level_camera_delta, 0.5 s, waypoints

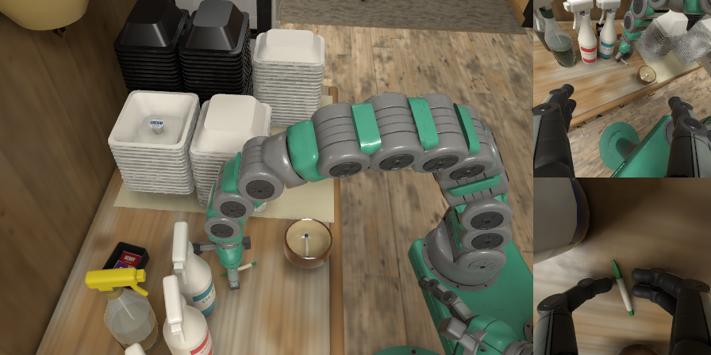R -81 912 485, 0 100 0, -16 0 99, 23, tips 0 -21 129, 12 19 130, -12 19 130. L 185 573 216, -50 69 53, 55 -22 81, 126, tips 0 75 145, 12 -74 147, -12 -74 147. Camera 911, 0 76 65, 100 0 0

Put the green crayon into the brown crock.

R500501500500500500488t500506501i500493501m500493501 L500500500
